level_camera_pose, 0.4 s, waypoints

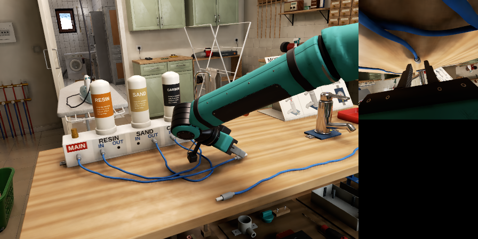R 159 368 785, 68 62 39, -50 0 87, 30. Base. Camera 398, -2 30 95, 100 6 0
R540592446568562539450500587030 B500500500

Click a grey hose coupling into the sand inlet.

R540595446568562539450500587030
